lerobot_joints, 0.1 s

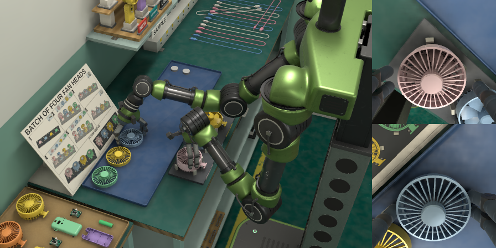R joints -17 34 70 25 -73 141, 681 10 22, 0 0 -100, -57 -82 0, 90, tips 0 -55 145, 12 51 147, -12 53 147. L joints -20 -3 132 21 -94 154, 413 57 73, 0 0 -100, 58 -82 0, 105, tips 0 61 145, 12 -61 146, -12 -61 146. Torso joints 544. Base. Camera -18 1197 1348, 27 -68 -68, -93 -37 0
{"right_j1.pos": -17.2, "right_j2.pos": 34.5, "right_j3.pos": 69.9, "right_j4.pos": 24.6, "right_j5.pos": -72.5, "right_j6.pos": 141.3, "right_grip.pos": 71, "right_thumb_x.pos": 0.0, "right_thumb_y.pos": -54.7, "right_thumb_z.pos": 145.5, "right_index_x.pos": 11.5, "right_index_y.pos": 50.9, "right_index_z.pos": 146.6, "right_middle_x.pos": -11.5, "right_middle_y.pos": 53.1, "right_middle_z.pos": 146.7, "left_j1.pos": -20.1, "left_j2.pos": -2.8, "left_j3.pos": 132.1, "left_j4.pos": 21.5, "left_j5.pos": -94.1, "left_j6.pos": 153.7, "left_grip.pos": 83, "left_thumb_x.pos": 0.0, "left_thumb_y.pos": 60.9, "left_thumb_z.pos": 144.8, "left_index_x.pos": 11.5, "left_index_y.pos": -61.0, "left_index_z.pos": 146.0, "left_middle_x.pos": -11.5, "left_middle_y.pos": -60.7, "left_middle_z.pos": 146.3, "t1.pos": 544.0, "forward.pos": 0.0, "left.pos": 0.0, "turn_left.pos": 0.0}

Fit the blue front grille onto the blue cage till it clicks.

{"right_j1.pos": -17.2, "right_j2.pos": 33.0, "right_j3.pos": 75.1, "right_j4.pos": 24.1, "right_j5.pos": -75.9, "right_j6.pos": 142.9, "right_grip.pos": 57, "right_thumb_x.pos": 0.0, "right_thumb_y.pos": -32.4, "right_thumb_z.pos": 144.5, "right_index_x.pos": 11.5, "right_index_y.pos": 36.5, "right_index_z.pos": 146.6, "right_middle_x.pos": -11.5, "right_middle_y.pos": 36.9, "right_middle_z.pos": 146.7, "left_j1.pos": -17.3, "left_j2.pos": 0.8, "left_j3.pos": 135.8, "left_j4.pos": 22.7, "left_j5.pos": -101.2, "left_j6.pos": 155.6, "left_grip.pos": 82, "left_thumb_x.pos": 0.0, "left_thumb_y.pos": 60.5, "left_thumb_z.pos": 145.3, "left_index_x.pos": 11.5, "left_index_y.pos": -59.9, "left_index_z.pos": 146.1, "left_middle_x.pos": -11.5, "left_middle_y.pos": -59.7, "left_middle_z.pos": 146.3, "t1.pos": 544.0, "forward.pos": -0.1, "left.pos": -0.1, "turn_left.pos": 0.0}
